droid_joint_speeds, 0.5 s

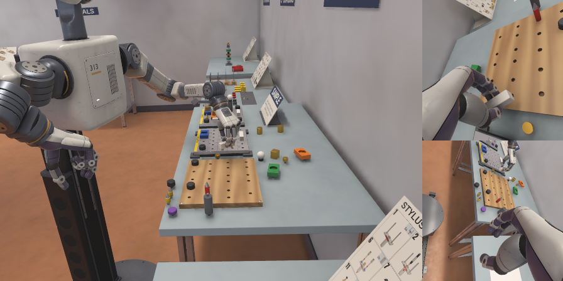R joints 62 113 -65 125 133 -67 -71, 295 -381 255, 0 1 -100, 26 97 1, 39, tips 15 20 124, 24 74 126, 6 74 125, -10 40 66, -22 39 59. L joints 4 55 -13 119 62 -64 -11, 453 270 75, 1 0 -100, -75 66 0, 13, tips 15 -33 124, 24 -60 125, 6 -60 125, -10 -43 56, -22 -42 51. Torso joints 790. Base. Camera 792 -872 589, -31 87 -39, 95 31 -5

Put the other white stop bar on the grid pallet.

[0.00, 0.00, 0.00, 0.00, 0.00, 0.00, 0.00, 0.59, 0.000, 0.000, 0.000, 0.000, 0.000, 0.000, 0.000, 0.000, 0.000, 0.000, 0.000, 0.000, 0.000, 0.000, 0.000, -0.30, 0.32, 0.23, -0.16, 0.82, 0.03, -1.11, 1.00, 0.000, 0.000, 0.000, 0.000, 0.000, 0.000, 0.000, 0.000, 0.000, 0.000, 0.000, 0.000, 0.000, 0.000, 0.000, 0.000, 0.000, 0.000, 0.000]
